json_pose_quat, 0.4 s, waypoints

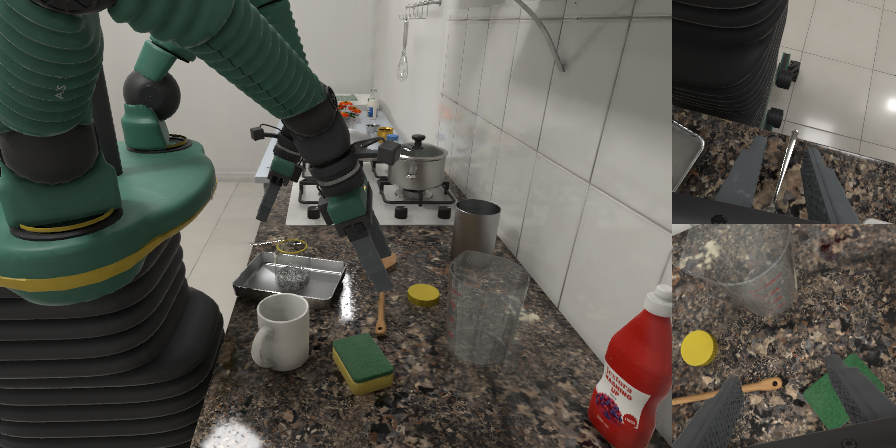R 492 -170 158, 42 2 -91, -12 -99 -8, 76. L 270 213 88, -40 -4 -92, -2 100 -4, 34. Base. Camera 391 -767 496, 5 91 -41, 100 -5 1
{"right": {"position": [0.492, -0.170, 0.158], "rotation": [0.027, -0.974, 0.070, -0.212], "gripper": 0.076}, "left": {"position": [0.270, 0.213, 0.088], "rotation": [0.203, 0.005, -0.979, 0.020], "gripper": 0.034}, "base": [0.000, 0.000, 0.000]}

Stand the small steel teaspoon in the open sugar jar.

{"right": {"position": [0.493, -0.169, 0.158]}, "left": {"position": [0.254, 0.223, 0.017], "rotation": [0.210, -0.044, -0.977, -0.010]}}
